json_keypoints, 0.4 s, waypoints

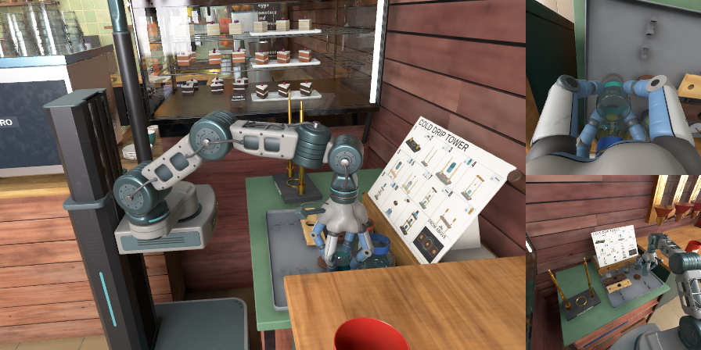R 499 -326 90, 0 0 -100, 61 79 0, 50, tips 0 -35 156, 35 0 157, 0 34 157, -34 0 157. Camera 300 -1021 625, 3 91 -41, 100 -6 -4
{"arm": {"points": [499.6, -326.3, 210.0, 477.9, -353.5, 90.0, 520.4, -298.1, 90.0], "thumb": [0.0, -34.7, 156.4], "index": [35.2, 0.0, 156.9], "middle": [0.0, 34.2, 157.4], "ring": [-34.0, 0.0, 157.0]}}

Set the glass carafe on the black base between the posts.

{"arm": {"points": [499.1, -326.8, 319.8, 482.0, -348.0, 199.8, 515.4, -304.5, 199.9], "thumb": [0.0, -13.6, 148.3], "index": [3.0, 0.0, 141.4], "middle": [0.0, 0.8, 140.6], "ring": [-1.9, 0.0, 140.5]}}
